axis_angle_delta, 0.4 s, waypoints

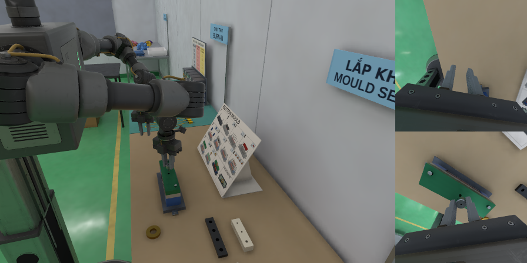R 385 86 144, 0 0 -100, 69 -73 0, 23. L 318 400 142, 0 0 -100, 93 -36 0, 26. Base. Camera 274 -735 728, 25 85 -46, 96 -28 0

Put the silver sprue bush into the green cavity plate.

right position: -0.2 0.3 -1.0; rotation: 0.88 -0.48 0.01 0.2; gripper: 1.1
left position: 0.0 -0.1 0.0
base: 0.0 0.0 0.0
